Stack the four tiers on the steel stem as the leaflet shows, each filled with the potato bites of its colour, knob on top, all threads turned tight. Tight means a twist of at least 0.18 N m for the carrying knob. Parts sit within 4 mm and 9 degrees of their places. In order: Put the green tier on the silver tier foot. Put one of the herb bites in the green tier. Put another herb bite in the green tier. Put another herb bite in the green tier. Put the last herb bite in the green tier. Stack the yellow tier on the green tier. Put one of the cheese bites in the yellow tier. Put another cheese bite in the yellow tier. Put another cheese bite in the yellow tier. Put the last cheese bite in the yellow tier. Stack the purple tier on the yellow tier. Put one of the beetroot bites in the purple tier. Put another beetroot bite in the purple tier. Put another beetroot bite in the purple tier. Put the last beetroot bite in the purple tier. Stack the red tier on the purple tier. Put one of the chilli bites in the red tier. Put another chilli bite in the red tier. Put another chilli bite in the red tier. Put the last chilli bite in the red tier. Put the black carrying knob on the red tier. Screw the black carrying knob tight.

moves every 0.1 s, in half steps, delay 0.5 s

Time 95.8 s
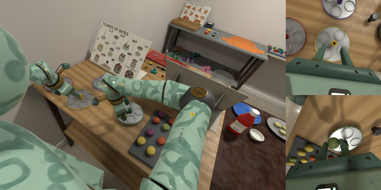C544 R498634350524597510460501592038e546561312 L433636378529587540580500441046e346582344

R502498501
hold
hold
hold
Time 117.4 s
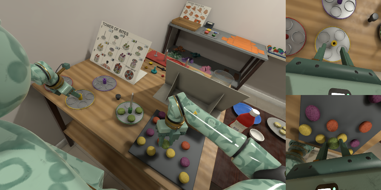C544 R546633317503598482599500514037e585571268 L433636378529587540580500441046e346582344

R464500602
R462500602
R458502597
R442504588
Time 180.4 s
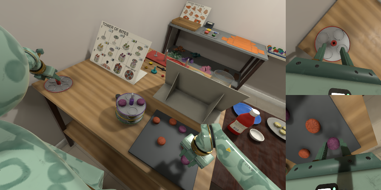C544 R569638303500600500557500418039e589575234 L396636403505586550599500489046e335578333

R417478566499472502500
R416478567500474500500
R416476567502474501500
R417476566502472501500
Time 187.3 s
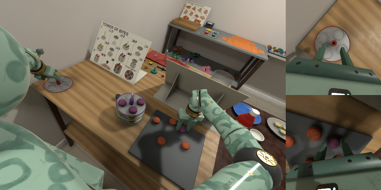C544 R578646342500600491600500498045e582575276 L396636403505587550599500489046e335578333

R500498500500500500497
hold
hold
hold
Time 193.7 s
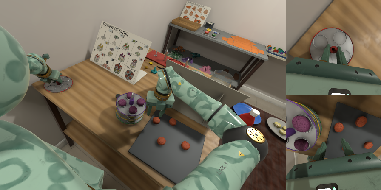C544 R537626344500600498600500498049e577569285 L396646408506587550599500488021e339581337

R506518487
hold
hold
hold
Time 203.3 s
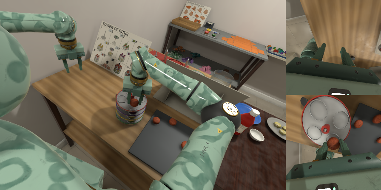C544 R510613351500600500600500498039e562563302 L432609392499600500584500555049e369554357

R496516500
R496518500
R498514499
R501508498
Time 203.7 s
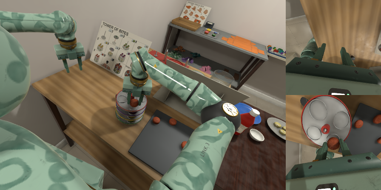C544 R510613351500600500600500498039e562563302 L432609392500600500584500555049e369554357

R501504498500500500514
hold
hold
hold
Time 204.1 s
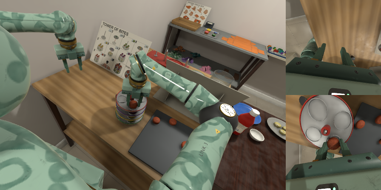C544 R509616351500600500600500498039e562564302 L432609392500600500584500555049e369554357

hold
hold
R503478499
R511458496501500498497
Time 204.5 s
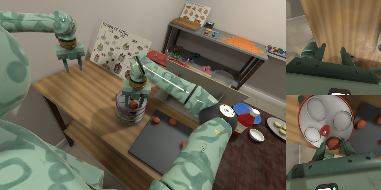C544 R510617351500600500600500498053e562565302 L432609392500600500584500555049e369554357

R539450491
R570462486500500500500
R588500490
R589542499
R581570506
R569582512
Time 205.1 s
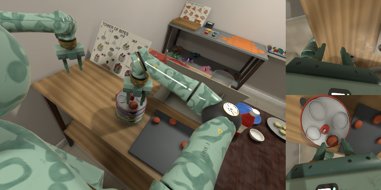C544 R511612351501600500600499498050e563562302 L432609392500600500584500555049e369554357

R560588512
R552586511
R536572508
R520552505
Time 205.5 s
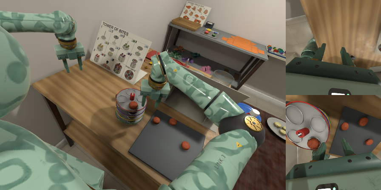C544 R532617350500600500600500498050e573564291 L432609392500600500584500555049e369554357

R508526502
hold
hold
hold
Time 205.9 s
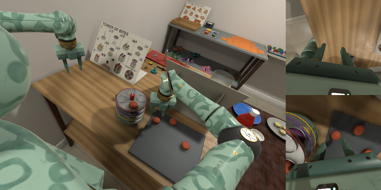C544 R543635352500600499600500498050e575573289 L432609392500600500584500555049e369554357

hold
hold
R498514499500500500497
R498528499500500500496
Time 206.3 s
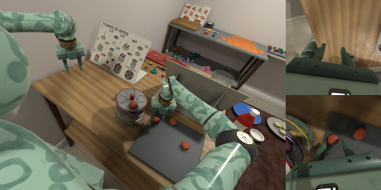C544 R544639353500600500600500498050e575575288 L432609392500600500584500555049e369554357

R498534499
R500530500
R501518498
R501506498
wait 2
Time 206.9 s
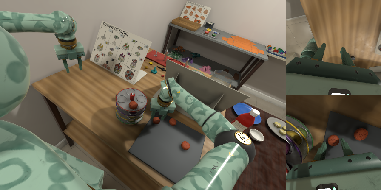C544 R544643353500600500600500498046e575578289 L432609392500600500584500555049e369554357

R498500499500500500497
R498500499500500500496
R500498500
R500498500502500501497
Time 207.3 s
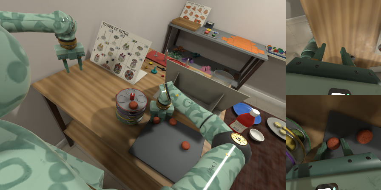C544 R544646353500600500600500498046e574579289 L432609392500600500584500555049e369554357

hold
hold
hold
hold
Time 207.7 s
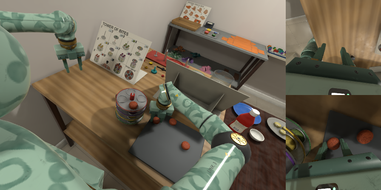C544 R544646353500600500600500498042e574579289 L432609392500600500584500555049e369554357

R501480498
R501460498
R498434499
R495416502
R486408511498500499500
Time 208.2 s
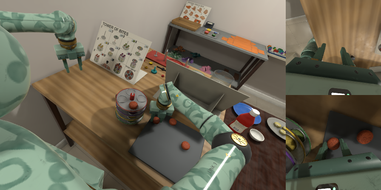C544 R544646353500600500600500498039e575579288 L432609392500600500584500555049e369554357

R474408523
R458418538
R447432548
R438446555
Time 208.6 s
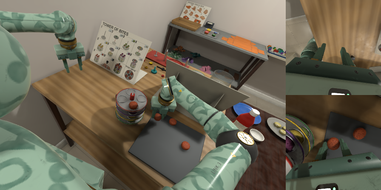C544 R544636353500600501600500498039e575575288 L432609392499600500584500555049e369554357

R431456559
R422466555
R418476546
R413492531
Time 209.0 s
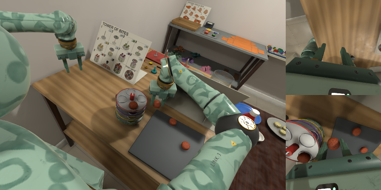C544 R537617359500600500600500498039e571565294 L432609392499600500584500555049e369554357

R416508515
R443524505
R471530502
R489520499
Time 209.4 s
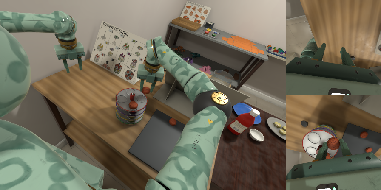C544 R521609372500600499600500498039e556559306 L432609392499600500584500555049e369554357

hold
hold
hold
hold
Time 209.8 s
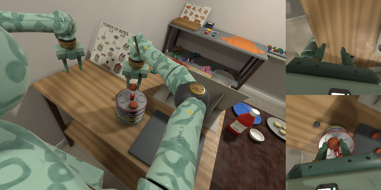C544 R507611375501600499600499498039e544559313 L432609392500600500584500555049e369554357

R498508499
R496516500
R496518498
R498514499
R498508499
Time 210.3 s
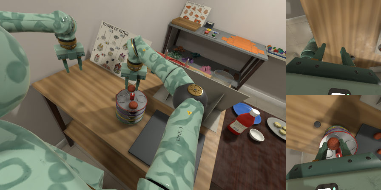C544 R506613375500600500600500498039e544561314 L432609392500600500584500555049e369554357

R499504497500500500513
hold
hold
hold
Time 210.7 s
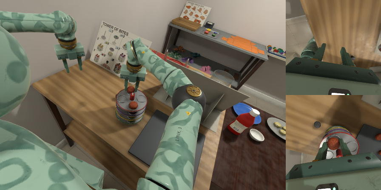C544 R505616375500600500600500498039e543563314 L432609392500600500584500555049e369554357

hold
hold
R503478499
R512458499500502500497
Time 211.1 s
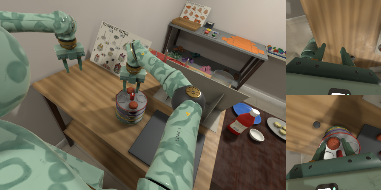C544 R505617375500600500600500497052e544563314 L432609392500600500584500555049e369554357

R540450499500508500500
R572458496500516500500
R594484486500522500500
R601516476500524500500
R599536466500522500500e571528455
R595546460500522500500e571538451
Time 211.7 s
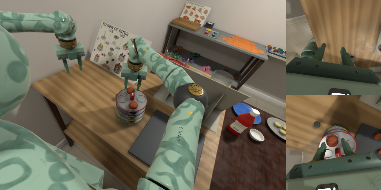C544 R509611375500600500600500495049e545559313 L432609392500600500584500555049e369554357

R591550456500524500500
R590552457500524500500
R590550457498522499500
R588552457498522499500
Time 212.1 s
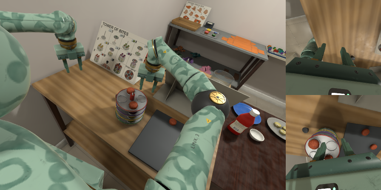C544 R527611372500600500598500480049e555559307 L432609392500600500584500555049e369554357

R583554459500522500500
R574556463500520500500
R554552474500514500500
R532542484501508498500
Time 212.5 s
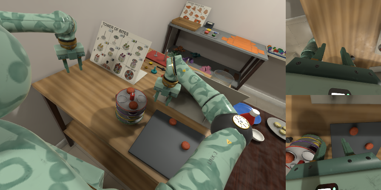C544 R550623361500600500592500462049e572568292 L432609392500600500584500555049e369554357

R512522492
hold
R500498500500500500500
hold
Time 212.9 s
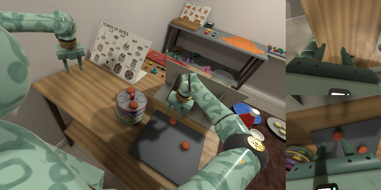C544 R565635354499600500586500449049e579575283 L432609392500600500584500555049e369554357

hold
hold
hold
hold
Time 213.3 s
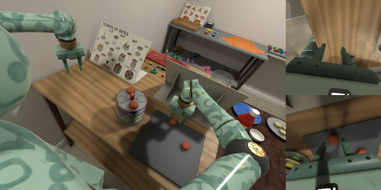C544 R567639353500600500585500448049e579576282 L432609392500600500584500555049e369554357

R498500499
hold
R498498499
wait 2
R499514497500500500497
R499528497500500500496
R501534498
R501530498
R498518499
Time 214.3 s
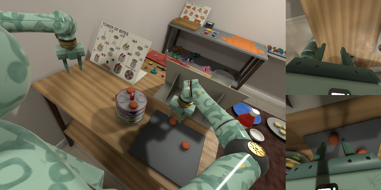C544 R567638353500600500585500448049e579576282 L432609392500600500584500555049e369554357

R498506499
hold
R501500498500500500497
R501500498500500500496
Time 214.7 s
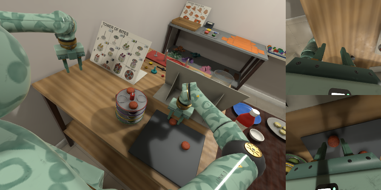C544 R567643353500600500585500448045e579579282 L432609392499600500584500555049e369554357

hold
R500498500500500500497
hold
hold
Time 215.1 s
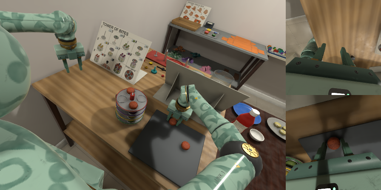C544 R567646353500600500585500448045e578580282 L432609392500600500584500555049e369554357

hold
hold
R496478498
R491454500500502500500
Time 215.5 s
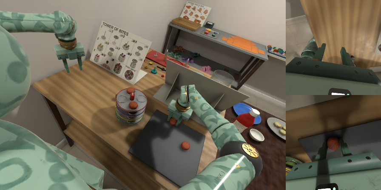C544 R567646353500600500585500448040e578580282 L432609392500600500584500555049e369554357

R474430504500506500500
R454418505500510500500
R432418509500514500500
R417426513500516500500
R407432515498518499500
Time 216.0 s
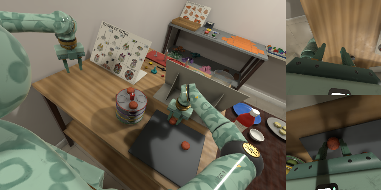C544 R567643353500600500585500448039e579579282 L432609392499600500584500555049e369554357

R406438514498520499500
R403440515499520502500
R404444518499520502500
R409456527500520500500
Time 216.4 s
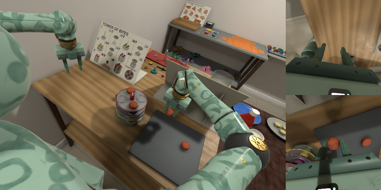C544 R553625355500600501580500440039e576570287 L432609392499600500584500555049e369554357

R417476532500518500500
R444506527500512500500
R475528517
R493524506
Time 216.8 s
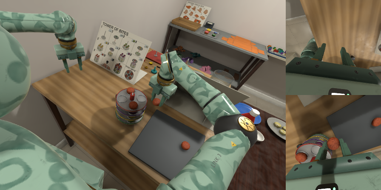C544 R532612359500600500570500428039e568564297 L432609392499600500584500555049e369554357

R499510502
R500500500502500501500
hold
hold
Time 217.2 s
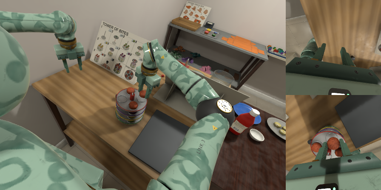C544 R520612365501600499562499422039e559564305 L432609392500600500584500555049e369554357

hold
hold
R500506500
R500514500
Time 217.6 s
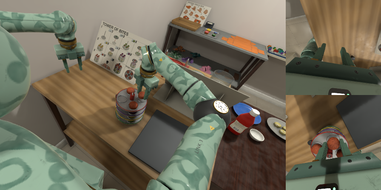C544 R520613365500600500563500422039e559565305 L432609392500600500584500555049e369554357

R500518500
R501514498
R499508497
R498504499500500500513
hold
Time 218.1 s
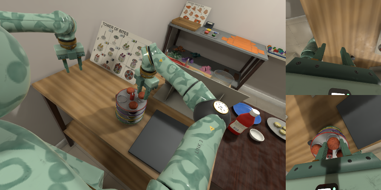C544 R520614365500600500563500422039e559565305 L432609392500600500584500555049e369554357

hold
R501498498
hold
hold
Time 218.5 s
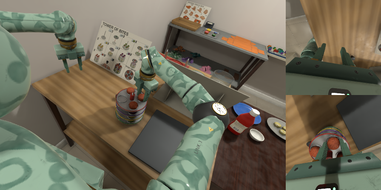C544 R520617365500600500562500422052e559567305 L432609392500600500584500555049e369554357

hold
R504482495
R511468490
R532470473
R557484453
R571506445
R575522442500500500497
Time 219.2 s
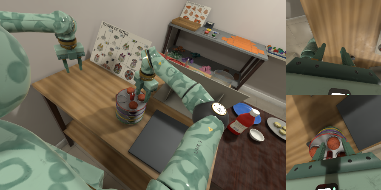C544 R520617365500600500563500422052e559567305 L432609392500600500584500555049e369554357

R576532440500500500496
R576532440
R576532440
R576532440
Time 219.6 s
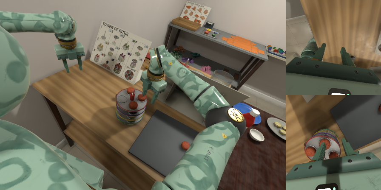C544 R531613357500600500562500422052e569565296 L432609392500600500584500555049e369554357

R576532440
R576534440
R573532441
R573534441
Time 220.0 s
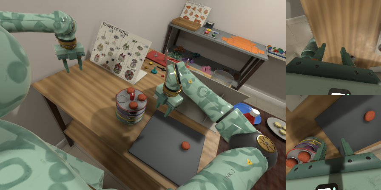C544 R547620344500600501562501422048e580569279 L432609392500600500584500555049e369554357

R569536446
R562540451
R544538467
R524534480
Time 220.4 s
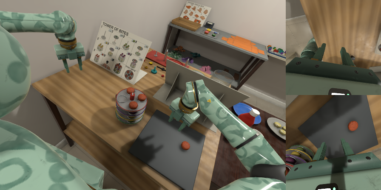C544 R563627331500600501563500422048e587572262 L432609392500600500584500555049e369554357

R509520491
hold
hold
R500498500
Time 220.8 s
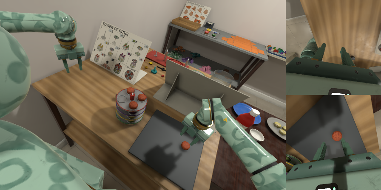C544 R576635321500600500563500422048e589574252 L432609392500600500584500555049e369554357

hold
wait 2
R498514499500500500497
R498530499500500500496
R498534499
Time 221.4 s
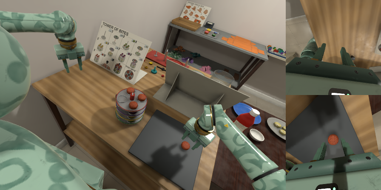C544 R578638320500600500563500422048e589575249 L432609392499600500584500555049e369554357

R500530500
R498518499
R498506499
hold
hold
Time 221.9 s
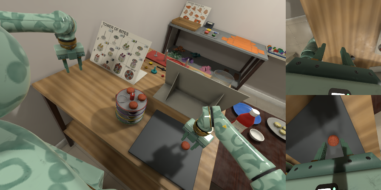C544 R577642320500600500563500422044e589577249 L432609392500600500584500555049e369554357

R501500498500500500497
hold
hold
R500498500500500500497
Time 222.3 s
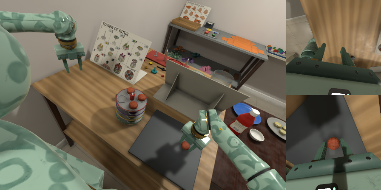C544 R577646320500600500563500422044e589578250 L432609392500600500584500555049e369554357

hold
hold
hold
hold
R496480500
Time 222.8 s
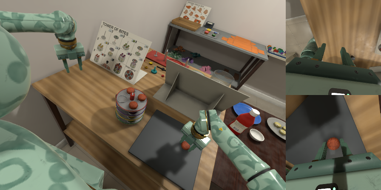C544 R577646320500600500563500422041e589578250 L432609392499600500584500555049e369554357

R490458502
R474438508
R454428514
R432434524
R416446530
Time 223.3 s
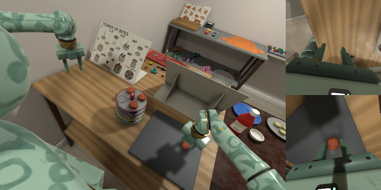C544 R577646320500600500563500422039e589578250 L432609392499600500584500555049e369554357

R408456533
R405460534
R405462534
R405464534
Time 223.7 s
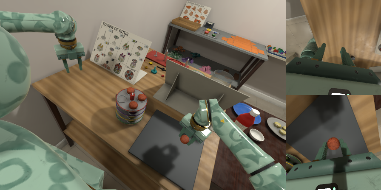C544 R570632323500600501562500422039e589575252 L432609392499600500584500555049e369554357

R405464534
R405462534
R405462534
R404462531
